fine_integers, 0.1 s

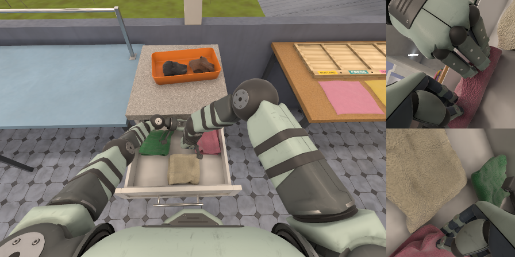R 467 -5 770, 20 -51 -84, 12 86 -49, 2, tips 11 25 105, 18 39 104, 3 41 106, -11 40 103. L 554 -7 771, 21 -48 -85, 11 88 -47, 2, tips 12 -30 104, 18 -45 106, 3 -45 107, -11 -39 102. Base. Head 0 57. Camera 125 1 1474, 54 0 -84, 0 -100 0
46724,-495,77028,904,28106,-7622,250,1062,2483,10515,1766,3908,10447,311,4078,10597,-1095,4020,10294,55411,-742,77130,759,28123,-7232,177,1233,-3041,10415,1842,-4492,10634,257,-4463,10726,-1105,-3874,10199,0,0,0,-3,10000

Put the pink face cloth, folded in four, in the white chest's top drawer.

46734,455,76362,915,27996,-7734,0,1791,6810,8112,1452,1773,9204,440,2669,9783,-1074,3861,10184,55469,214,76439,758,28091,-7233,0,1843,-6677,8264,1480,-1748,9124,428,-2917,9806,-1095,-3842,10181,-1,-10,-2,-7,9996
